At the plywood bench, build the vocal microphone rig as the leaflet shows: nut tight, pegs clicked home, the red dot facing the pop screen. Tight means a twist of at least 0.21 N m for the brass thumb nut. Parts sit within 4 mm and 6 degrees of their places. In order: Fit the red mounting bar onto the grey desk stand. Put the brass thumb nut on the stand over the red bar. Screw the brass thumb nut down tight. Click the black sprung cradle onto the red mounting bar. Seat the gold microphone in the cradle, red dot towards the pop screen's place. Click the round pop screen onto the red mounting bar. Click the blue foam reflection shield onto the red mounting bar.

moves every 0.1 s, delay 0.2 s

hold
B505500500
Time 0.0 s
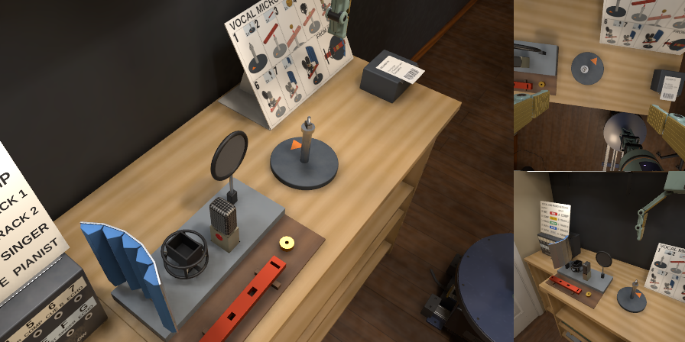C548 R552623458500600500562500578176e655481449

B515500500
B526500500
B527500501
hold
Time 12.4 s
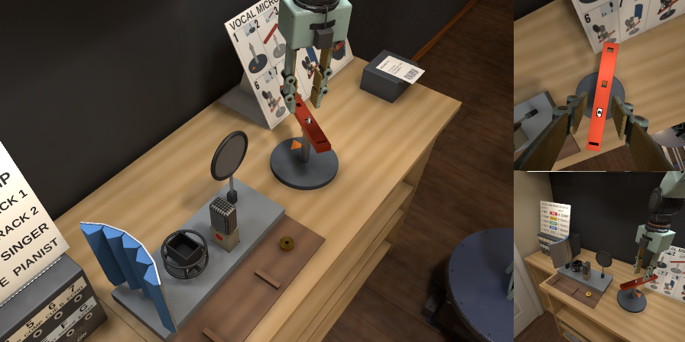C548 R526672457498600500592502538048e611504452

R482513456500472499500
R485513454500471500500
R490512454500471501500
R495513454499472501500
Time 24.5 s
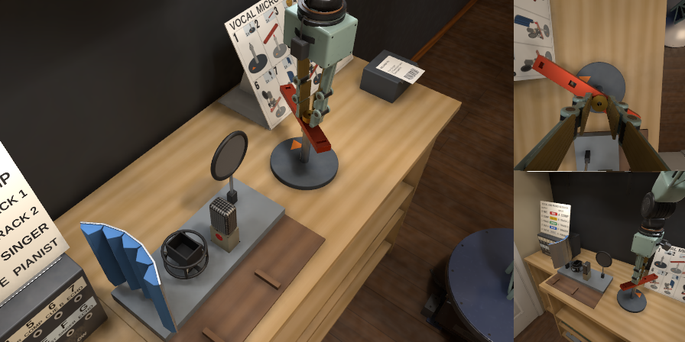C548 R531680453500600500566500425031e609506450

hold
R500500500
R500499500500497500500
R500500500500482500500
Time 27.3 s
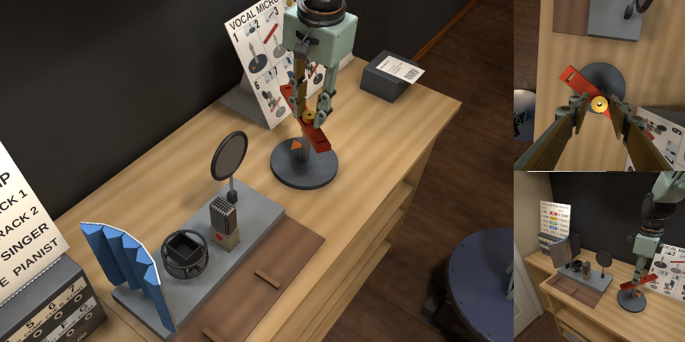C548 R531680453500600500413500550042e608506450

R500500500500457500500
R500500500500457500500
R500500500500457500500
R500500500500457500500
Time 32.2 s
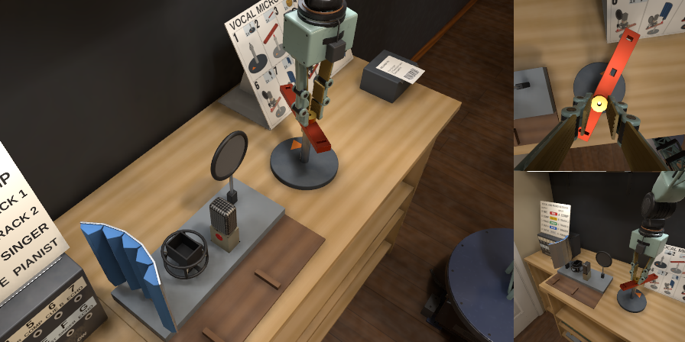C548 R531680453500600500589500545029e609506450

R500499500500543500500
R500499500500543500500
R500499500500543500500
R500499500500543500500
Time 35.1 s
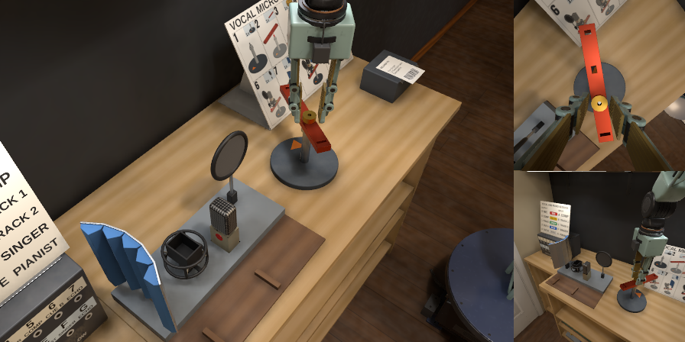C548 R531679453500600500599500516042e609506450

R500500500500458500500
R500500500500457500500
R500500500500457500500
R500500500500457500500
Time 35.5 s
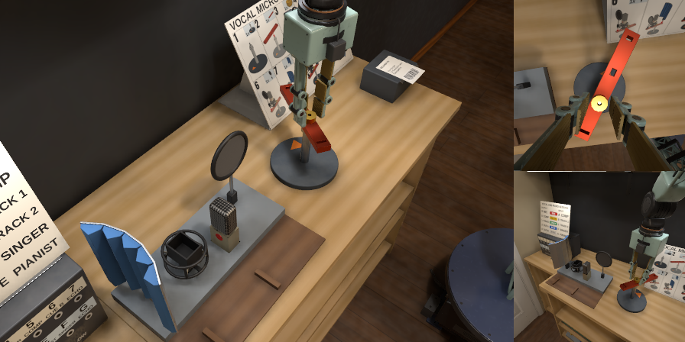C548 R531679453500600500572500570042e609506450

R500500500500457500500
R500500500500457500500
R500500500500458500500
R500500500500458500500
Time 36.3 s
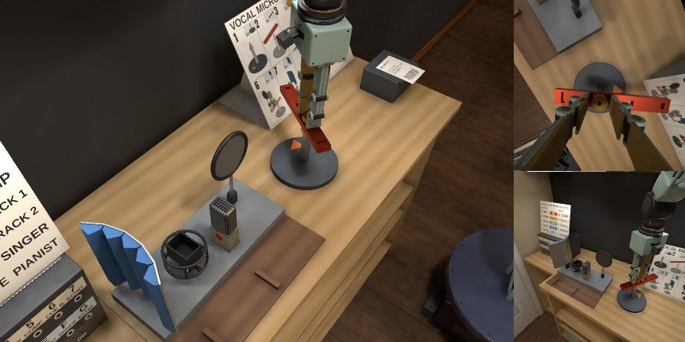C548 R531679453500600499458501591042e609506450

R500500500501457500500
R500500500500457500500
R501500500500457500500
R500500500500457500500
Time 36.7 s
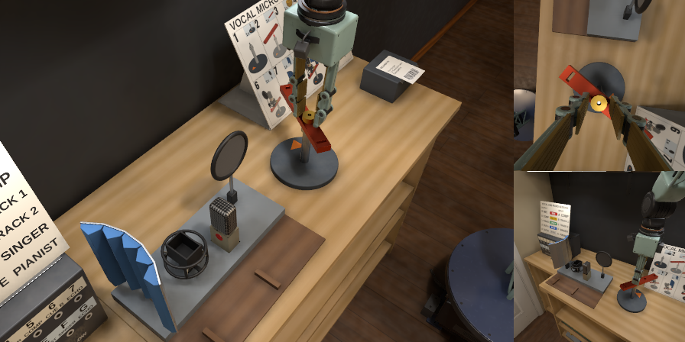C548 R531679453500600500413500550042e609506450

R500500499500457500500
R500500500500457500500
R500500500500457500500
R500500500500457500500
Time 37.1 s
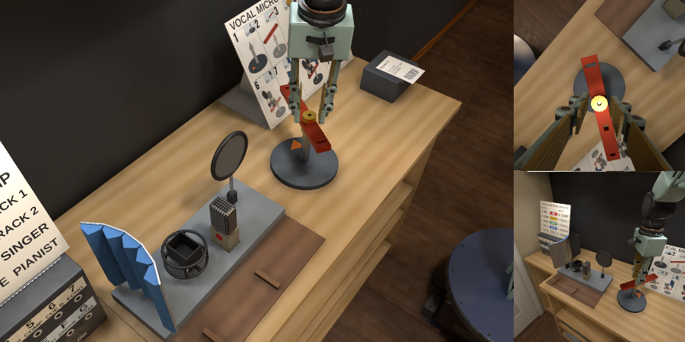C548 R531679453500600500400500490042e609506450

R500500500500458500500
R500500500500457500500
R500500500500457500500
R500500500500457500500
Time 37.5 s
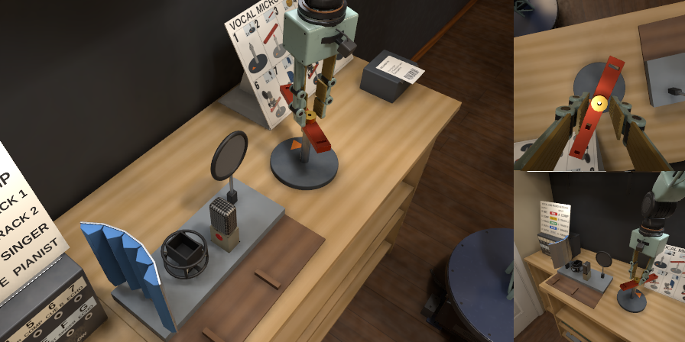C548 R531679453500600500424500435042e609506450

R500500500500466500500
R500501500500483500500
hold
hold
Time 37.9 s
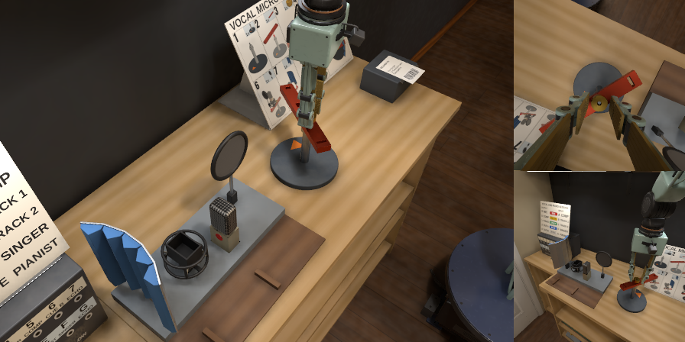C548 R531679453500600500468500405042e609506450

R500500500500500500460
R500500500500500500460
R500500500500500500460
R500500500500501500464
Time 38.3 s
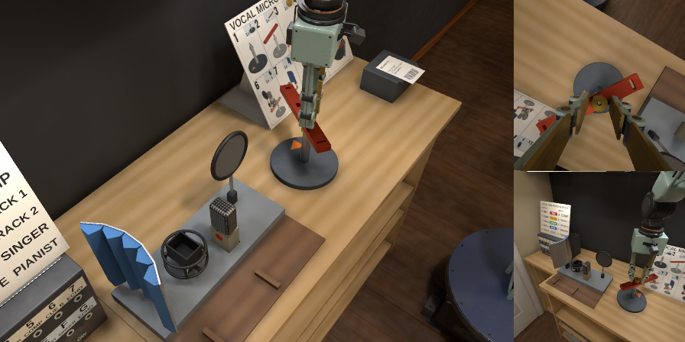C548 R531679453500600500469500405036e609506450

hold
hold
R500500500500502500500
R500500500500517500500
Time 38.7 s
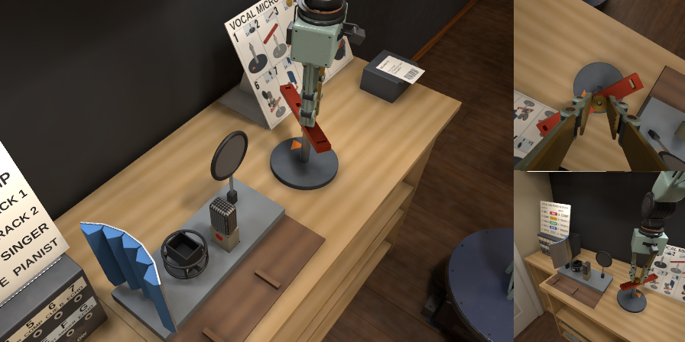C548 R531679453500600500468500405031e609506450

R500500500500533500500
R500500500500541500500
R500500500500543500500
R500500500500543500500
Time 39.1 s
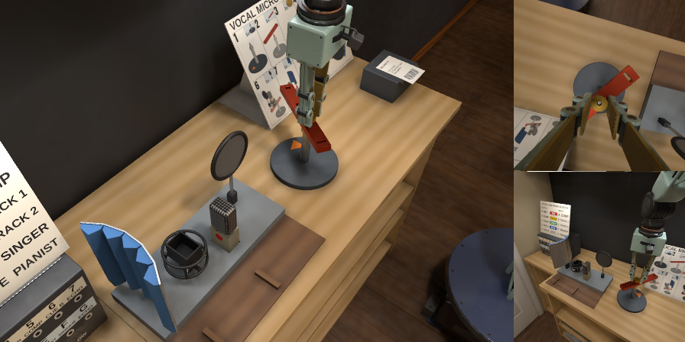C548 R531679453500600500430500429031e609506450

R500500500500543500500
R500500500500543500500
R500500500500543500500
R500500500500543500500
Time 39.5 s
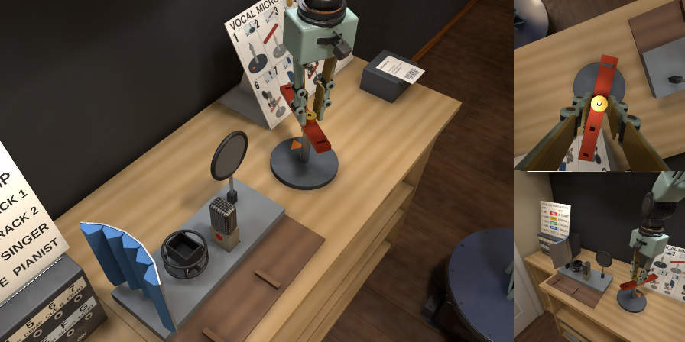C548 R531679453500600500403500475031e609506450

R500500500500543500500
R500500500500543500500
R500500500500543500500
R500500500500543500500
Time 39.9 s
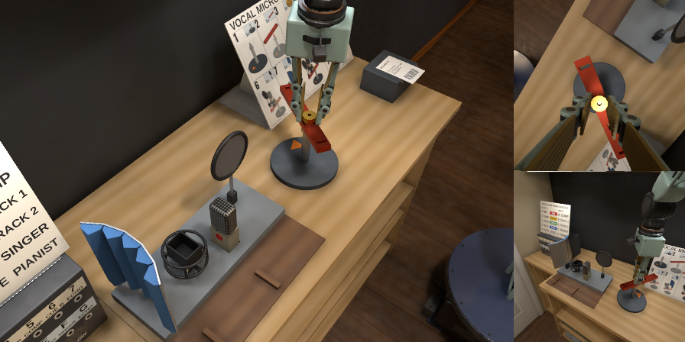C548 R531680453500600500407500536031e609506450

R500500500500543500500
R500500500500543500500
R500500500500543500500
R500500500500543500500
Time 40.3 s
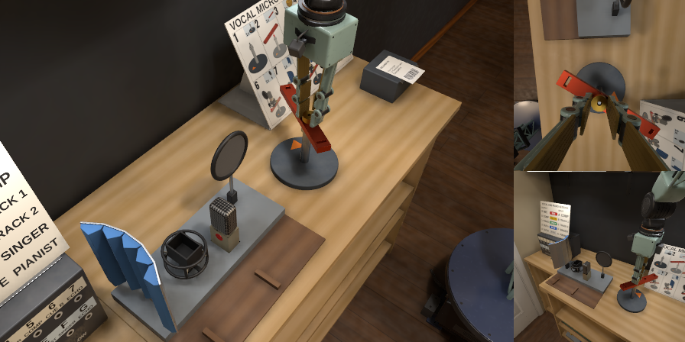C548 R531680453500600500445500583031e609506450

R500500500500543500500
R500499500500543500500
R500499500500543500500
R500499500500543500500
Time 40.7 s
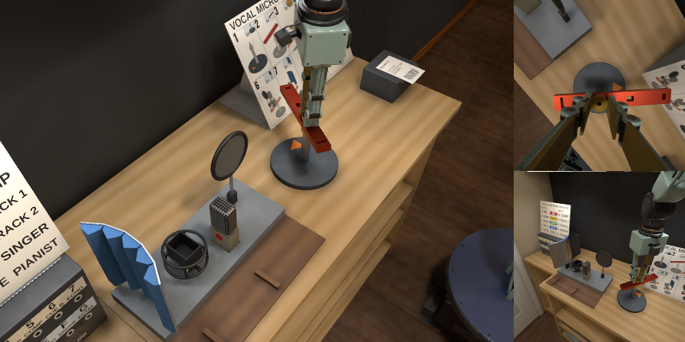C548 R531680453500600500503500600031e609506450

R500499500500543500500
R500499500500543500500
R500499500500543500500
R500499500500543500500
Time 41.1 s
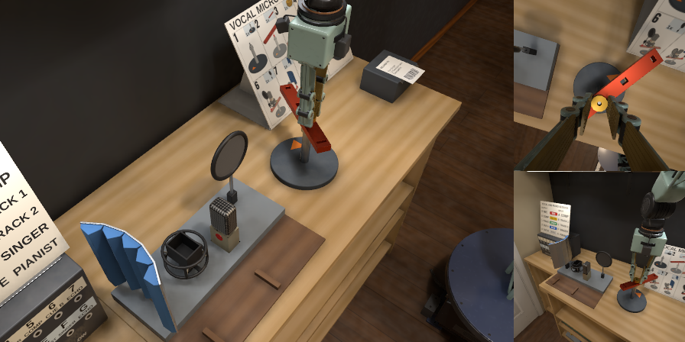C548 R531680453500600500560500580031e609506450

R500499500500543500500
R500499500500543500500
R500499500500543500500
R500499500500543500500
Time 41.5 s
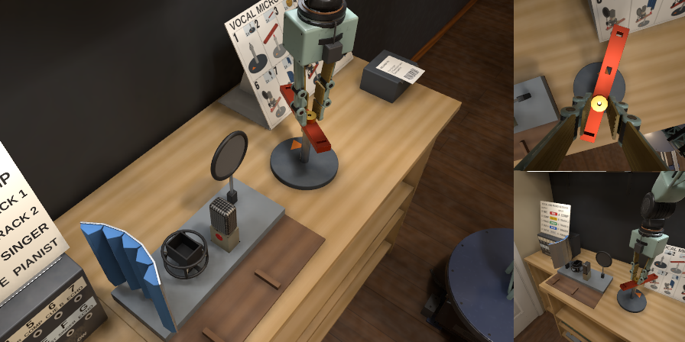C548 R531680453500600500595500530031e609506450

R500499500500543500500
R500499500500543500500
R500499500500543500500
R500499500500543500500
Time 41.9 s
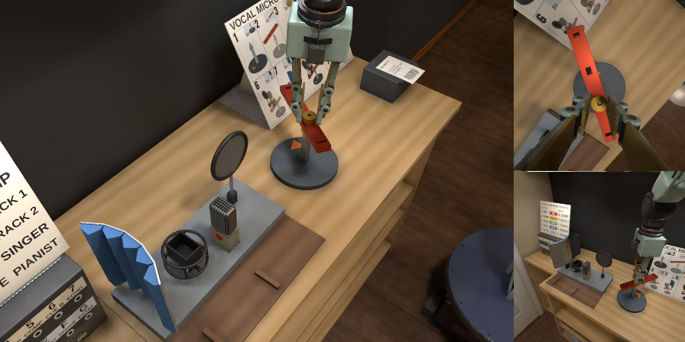C548 R531680453500600500593500462031e609506450

R500499500500540500500
R500499500500525500500
R500499500500510500500
hold
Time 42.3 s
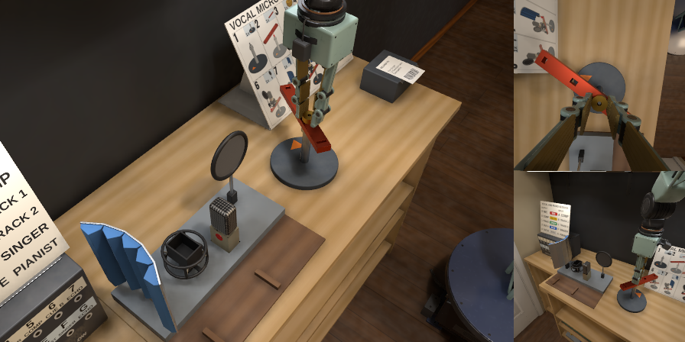C548 R531680453500600500567500426031e609506450

hold
R500499500500500500511
hold
hold
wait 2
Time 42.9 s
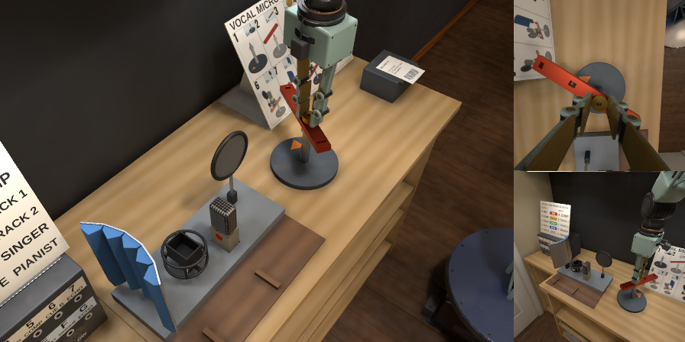C548 R531680453500600500566500425035e609506450

hold
R500500500500497500500
R500500500500483500500
R500500500500467500500
R500500500500458500500
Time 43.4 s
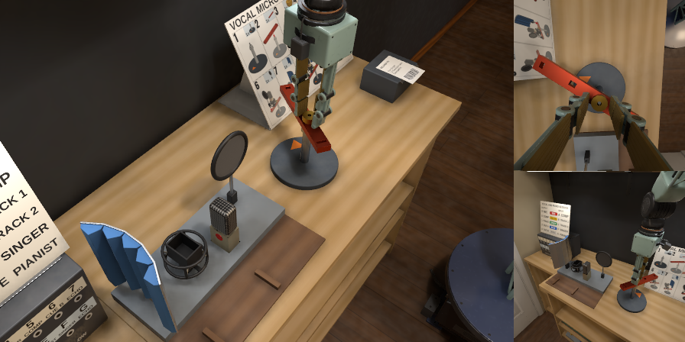C548 R531679453500600500569500428042e609506450

R500500500500457500500
R500500500500457500500
R500500500500457500500
R500500500500457500500
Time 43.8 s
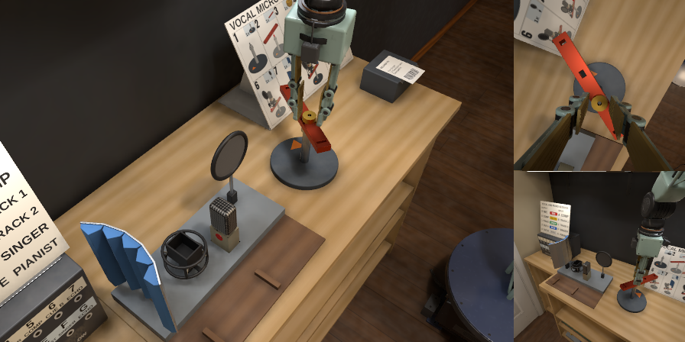C548 R531679453500600500597500477042e609506450

R500500500500457500500
R500500500500458500500
R500500500500458500500
R500500500500457500500
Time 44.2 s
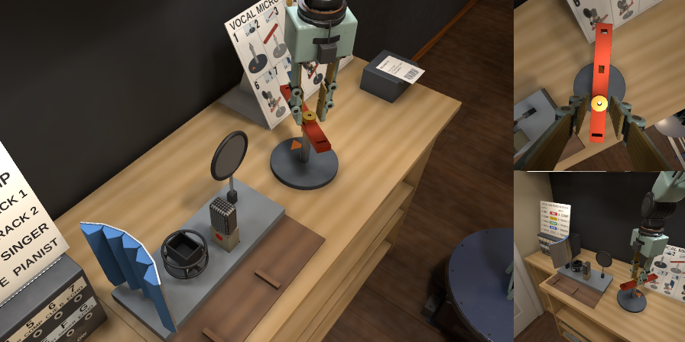C548 R531679453500600500592500538042e609506450

R500500500500457500500
R500500500500457500500
R500500500500457500500
R500500500500457500500
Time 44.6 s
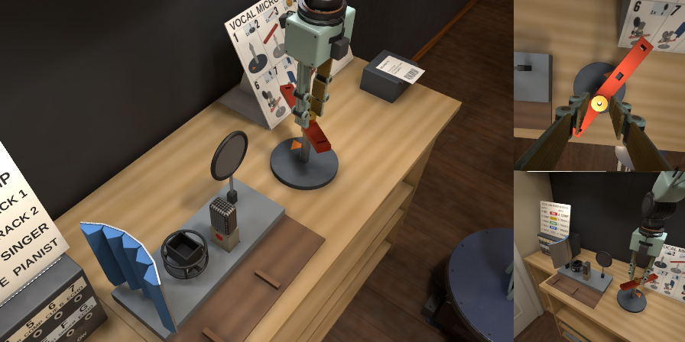C548 R531679453500600500554500584042e609506450

R500500500500457500500
R500500500500457500500
R500500500500457500500
R500500500500458500500
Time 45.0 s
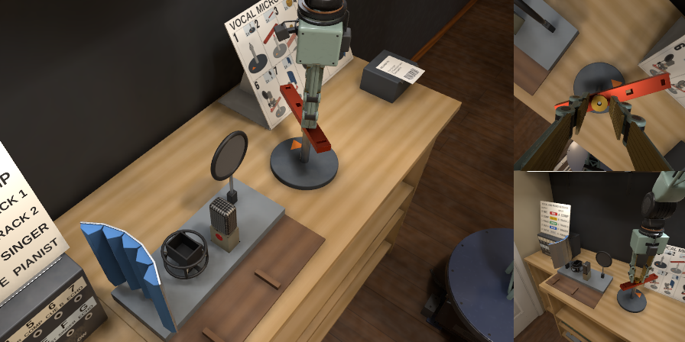C548 R531679453500600500495500600042e609506450

R500500500500457500500
R500500500500457500500
R500500500500457500500
R500500500500457501500
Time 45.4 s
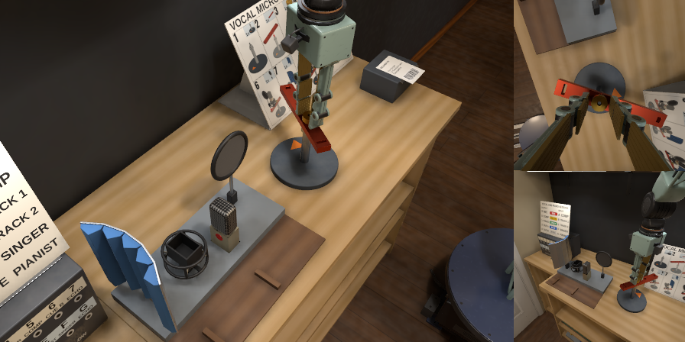C548 R531679453500600500438500578042e609506450

R500500500500457501500
R500500501500457500500
R500500501501457500500
R500500500500457500500
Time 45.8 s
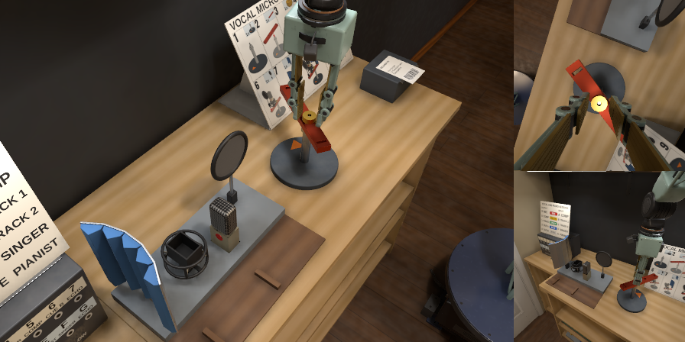C548 R531679453500600500402500521042e609506450

R501500499500458500500
R500500500500458500500
R500500500500457500500
R500499500500457500500
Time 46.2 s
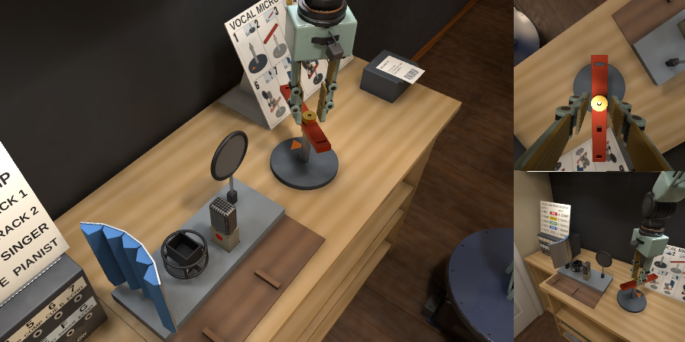C548 R531680453500600500405500468042e609506450

R500500500500457500500
R500500500500457500500
R500500500500460500500
R500501500500474500500
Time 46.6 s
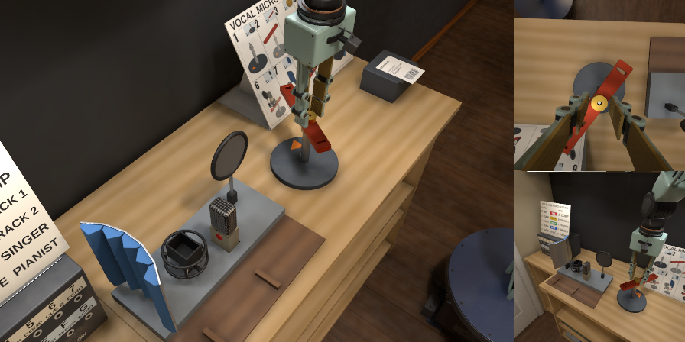C548 R531679453500600500441500419042e609506450

hold
hold
hold
R500500500500500500460
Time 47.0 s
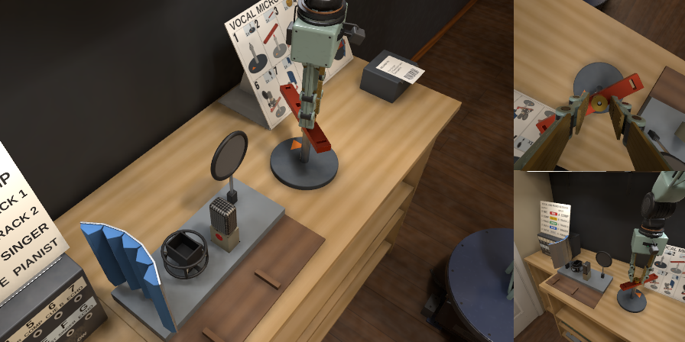C548 R531680453500600500469500405042e609506450

R500500500500500500460
R500500500500500500460
R500500500500500500467
hold
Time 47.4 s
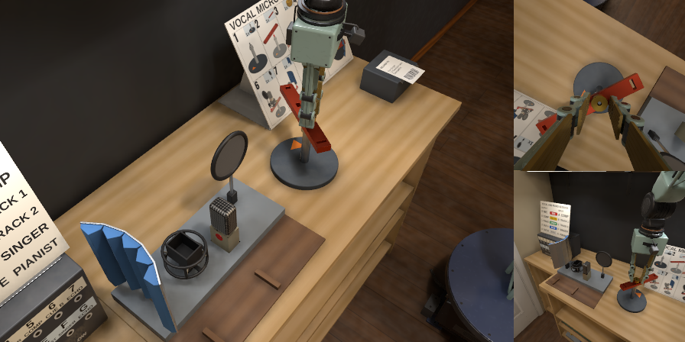C548 R531680453500600500469500405031e609506450

hold
R500500500500509500500
R500500500500526500500
R500500500500539500500
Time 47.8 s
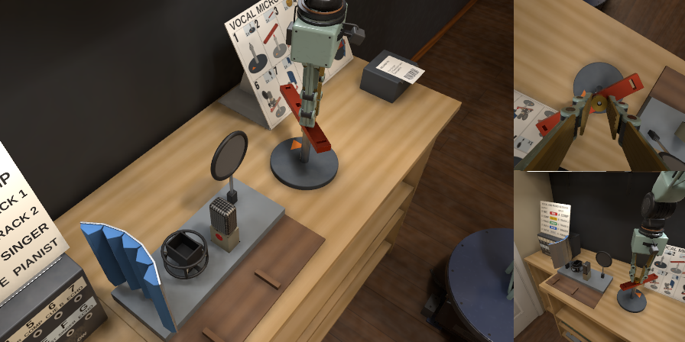C548 R531680453500600500465500406031e609506450

R500500500500543500500
R500500500500543500500
R500500500500542500500
R500500500500542500500
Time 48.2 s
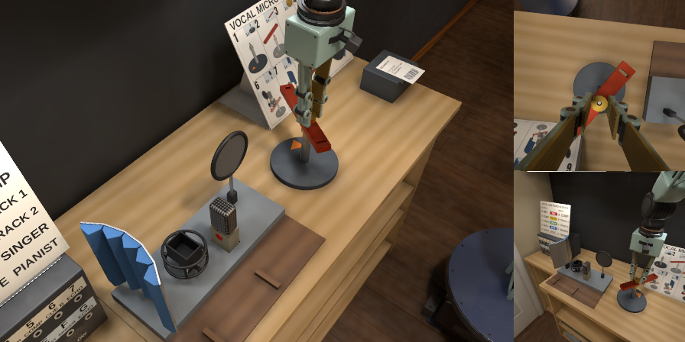C548 R531680453500600500424500435031e609506450

R500500500500543500500
R500500500500543500500
R500500500500543500500
R500500500500543500500
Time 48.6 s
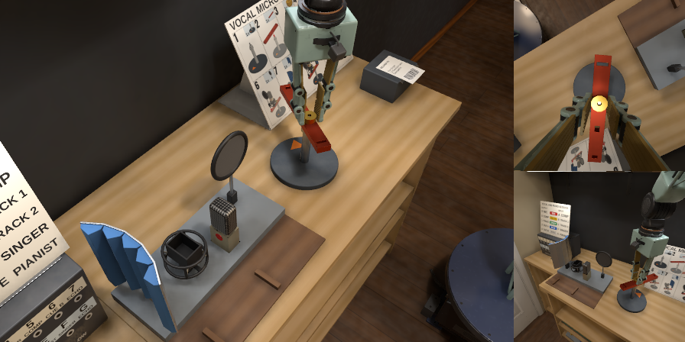C548 R531680453500600500400500498031e609506450

R500500500500543500500
R500500500500543500500
R500500500500543500500
R500500500500543500500
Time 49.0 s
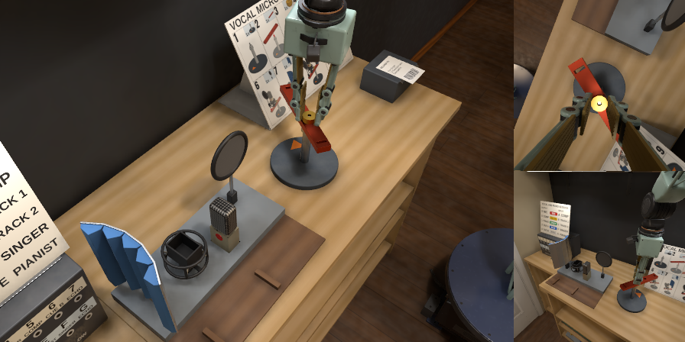C548 R531680453500600500413500550031e609506450

R500500500500543500500
R500500500500543500500
R500500500500543500500
R500500500500543500500
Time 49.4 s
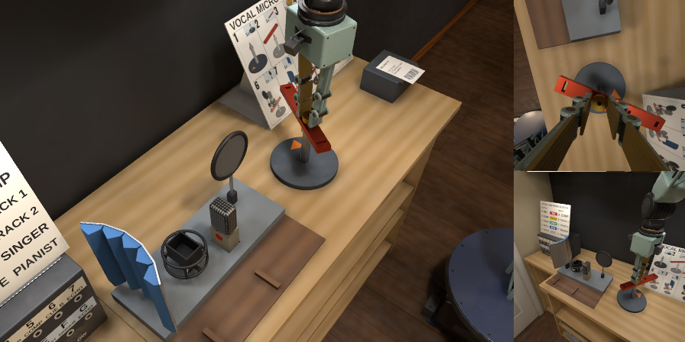C548 R531680453500600500458500591031e609506450

R500500500500543500500
R500500500500543500500
R500500500500543500500
R500500500500542500500
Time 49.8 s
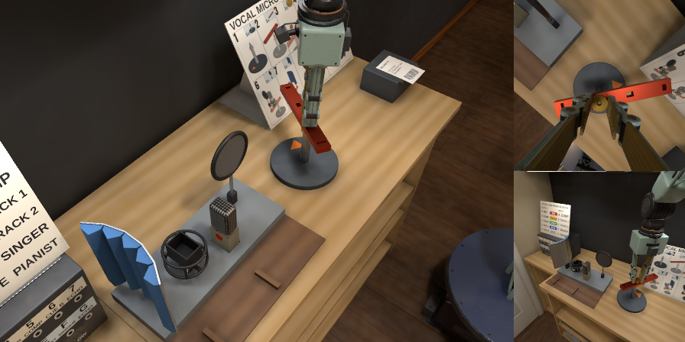C548 R531680453500600500518500598031e609506450

R500500500500543500500
R500499500500543500500
R500499500500543500500
R500499500500543500500
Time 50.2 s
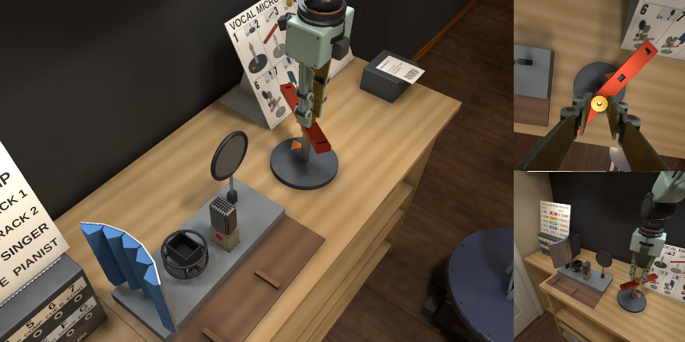C548 R531680453500600500571500570031e609506450

R500499500500543500500
R500499500500543500500
R500499500500543500500
R500499500500543500500
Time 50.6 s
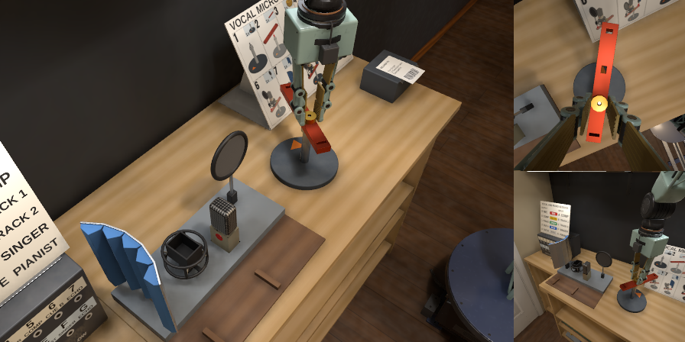C548 R531680453500600500599500516031e609506450

R500499500500543500500
R500499500500543500500
R500499500500543500500
R500499500500534500500
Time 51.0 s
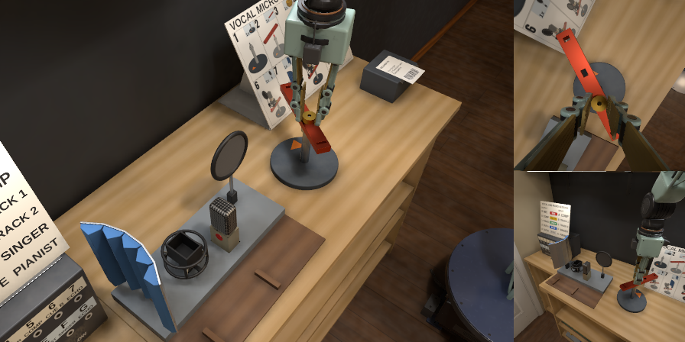C548 R531680453500600500590500456031e608506450

R500499500500517500500
hold
hold
R500499500500500500511
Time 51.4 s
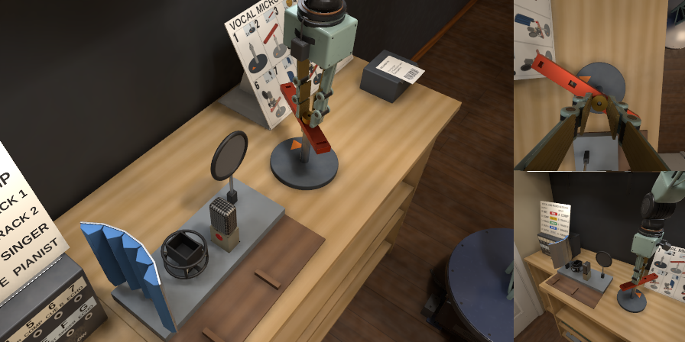C548 R531680453500600500567500425031e608506450

hold
hold
hold
hold
hold
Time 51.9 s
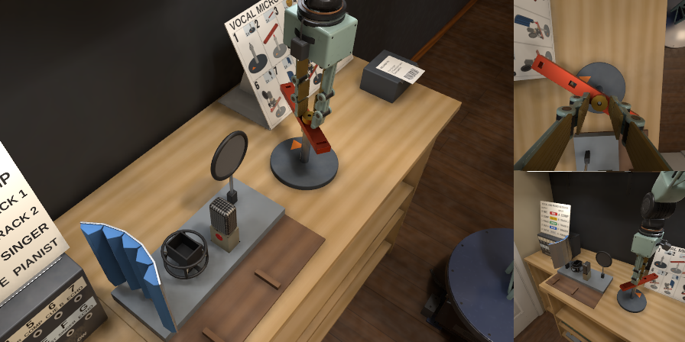C548 R531680453500600500567500425042e609506450

R500500500500497500500
R500500500500483500500
R500500500500467500500
R500500500500458500500
R500500500500456500500
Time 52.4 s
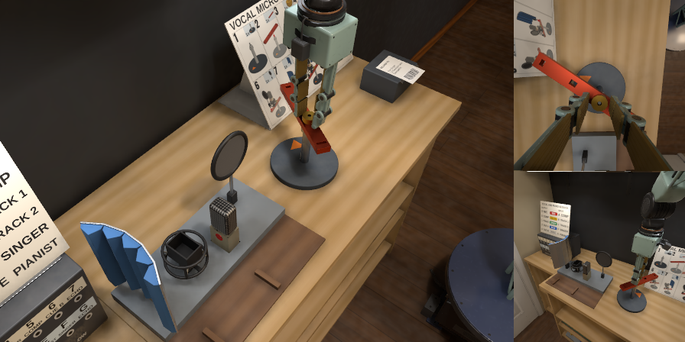C548 R531680453500600500577500436042e609506450

R500500500500456500500
R500500500500456500500
R500500500500456500500
R500500500500456500500
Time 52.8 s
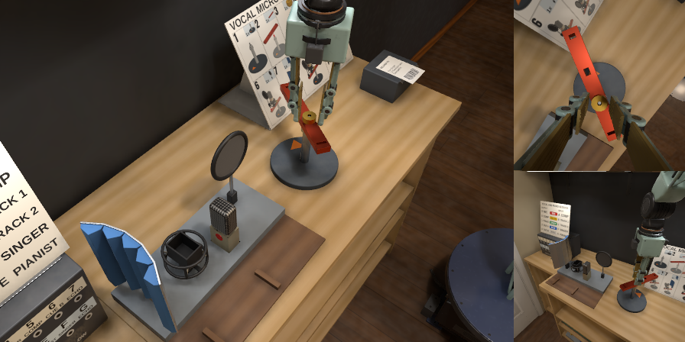C548 R531680453500600500600500494042e609506450

R500500500500456500500
R500500500500456500500
R500500500500457500500
R500500500500457500500
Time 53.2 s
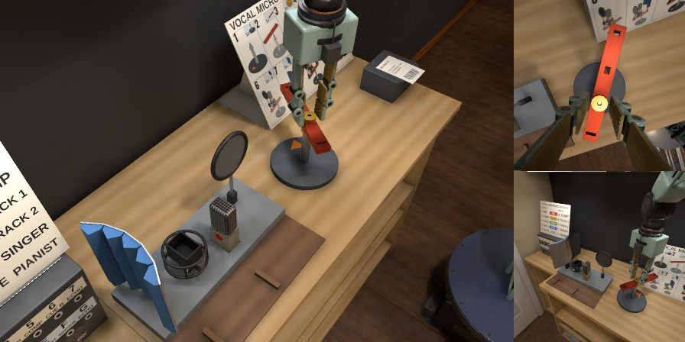C548 R531680453500600500584500554042e609506450

R500500500500456500500
R500500500500456500500
R500500500500456500500
R500500500500457500500
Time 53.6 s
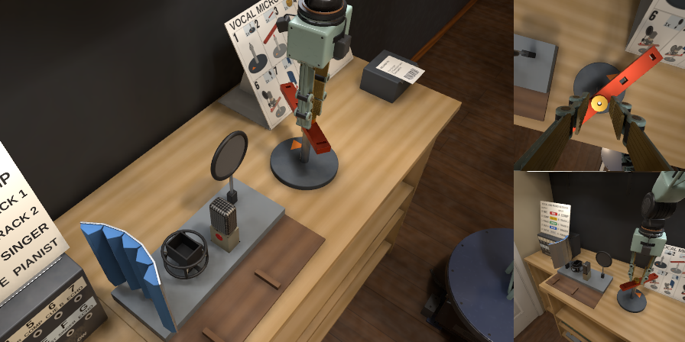C548 R531680453500600500536500593042e609506450

R500500500500457500500
R500500500500456500500
R500500500500456500500
R500500500500456500500
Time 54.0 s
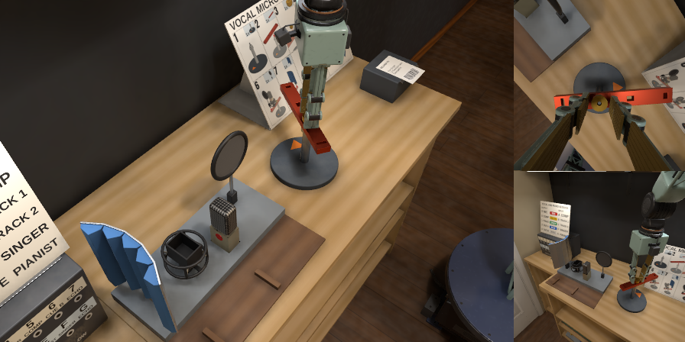C548 R531680453500600500475500597042e609506450

R500500500500456500500
R500500501500457500500
R500500500500456501500
R500500500500456501500
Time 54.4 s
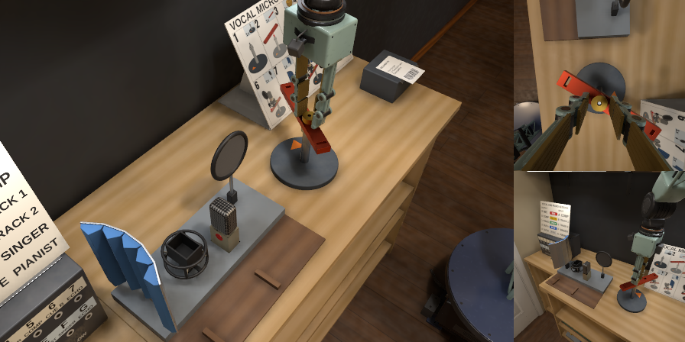C548 R531680453500600500422500563042e609506450

R500500500500456500500
R500500500501457500500
R500500500500457500500
R501500500500456500500
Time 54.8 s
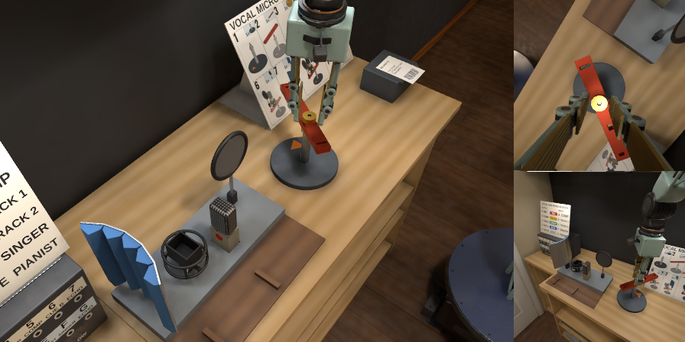C548 R531680453500600500400500505042e609506450

R500500501500456500500
R500501500500459500500
R500500500500474500500
R500501500500490500500
